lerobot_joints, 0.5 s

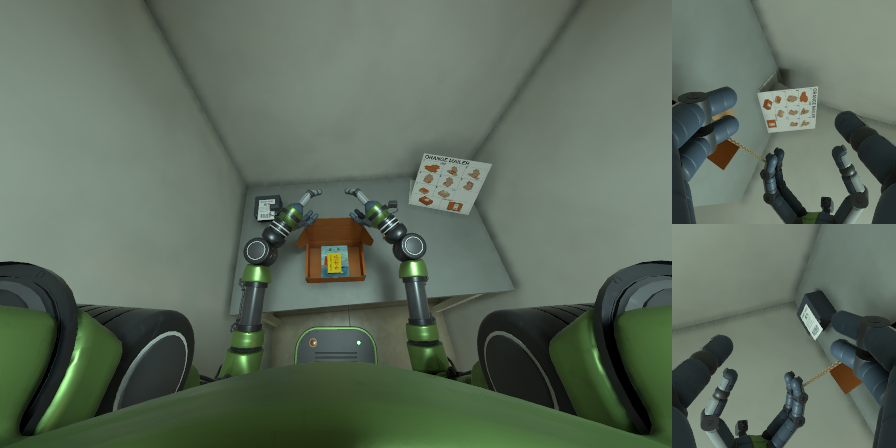R joints -4 -17 120 93 -35 95, 527 -55 1133, 69 57 -45, -34 -29 -89, 72, tips 0 -47 146, 12 42 147, -12 42 147. L joints -4 -19 122 93 -31 94, 523 69 1132, 72 -52 -46, 37 -27 89, 72, tips 0 47 145, 12 -42 146, -12 -41 147. Torso joints 755. Base. Head 0 60. Camera 95 0 1744, 50 0 -87, 0 -100 0
{"right_j1.pos": -3.9, "right_j2.pos": -16.6, "right_j3.pos": 120.2, "right_j4.pos": 93.3, "right_j5.pos": -34.9, "right_j6.pos": 94.9, "right_grip.pos": 57, "right_thumb_x.pos": 0.0, "right_thumb_y.pos": -47.2, "right_thumb_z.pos": 145.5, "right_index_x.pos": 11.5, "right_index_y.pos": 42.2, "right_index_z.pos": 146.6, "right_middle_x.pos": -11.5, "right_middle_y.pos": 42.4, "right_middle_z.pos": 146.7, "left_j1.pos": -3.6, "left_j2.pos": -18.7, "left_j3.pos": 121.9, "left_j4.pos": 92.9, "left_j5.pos": -31.5, "left_j6.pos": 94.2, "left_grip.pos": 57, "left_thumb_x.pos": 0.0, "left_thumb_y.pos": 47.0, "left_thumb_z.pos": 145.3, "left_index_x.pos": 11.5, "left_index_y.pos": -41.8, "left_index_z.pos": 146.4, "left_middle_x.pos": -11.5, "left_middle_y.pos": -41.4, "left_middle_z.pos": 146.8, "t1.pos": 755.0, "forward.pos": 0.0, "left.pos": 0.0, "turn_left.pos": 0.0, "pan.pos": -0.1, "tilt.pos": 60.0}

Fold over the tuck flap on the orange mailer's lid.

{"right_j1.pos": -4.3, "right_j2.pos": -21.5, "right_j3.pos": 112.0, "right_j4.pos": 111.2, "right_j5.pos": -37.4, "right_j6.pos": 73.1, "right_grip.pos": 64, "right_thumb_x.pos": 0.0, "right_thumb_y.pos": -47.7, "right_thumb_z.pos": 145.5, "right_index_x.pos": 11.5, "right_index_y.pos": 51.3, "right_index_z.pos": 146.6, "right_middle_x.pos": -11.5, "right_middle_y.pos": 50.9, "right_middle_z.pos": 146.7, "left_j1.pos": -4.5, "left_j2.pos": -23.5, "left_j3.pos": 113.5, "left_j4.pos": 113.6, "left_j5.pos": -33.8, "left_j6.pos": 69.9, "left_grip.pos": 65, "left_thumb_x.pos": 0.0, "left_thumb_y.pos": 47.2, "left_thumb_z.pos": 145.3, "left_index_x.pos": 11.5, "left_index_y.pos": -51.5, "left_index_z.pos": 146.4, "left_middle_x.pos": -11.5, "left_middle_y.pos": -52.3, "left_middle_z.pos": 146.0, "t1.pos": 753.9, "forward.pos": -0.4, "left.pos": 0.0, "turn_left.pos": 0.0, "pan.pos": -0.1, "tilt.pos": 60.0}
